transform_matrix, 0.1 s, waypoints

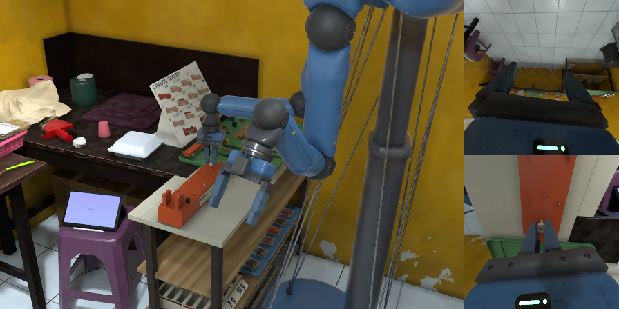R 479 -130 104, 0 0 -100, 100 8 0, 16. L 227 544 355, 23 52 -82, -91 41 0, 94. Base. Camera 18 1402 932, 22 -87 -45, -97 -25 2
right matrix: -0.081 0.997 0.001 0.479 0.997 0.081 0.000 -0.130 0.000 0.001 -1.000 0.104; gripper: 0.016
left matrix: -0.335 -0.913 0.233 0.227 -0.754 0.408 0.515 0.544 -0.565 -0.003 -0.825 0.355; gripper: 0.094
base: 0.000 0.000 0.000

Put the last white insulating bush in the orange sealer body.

right matrix: -0.082 0.997 0.008 0.480 0.997 0.082 -0.001 -0.130 -0.002 0.008 -1.000 0.096; gripper: 0.000
left matrix: -0.347 -0.910 0.227 0.228 -0.752 0.415 0.512 0.544 -0.560 0.007 -0.828 0.354
base: 0.000 0.001 0.000
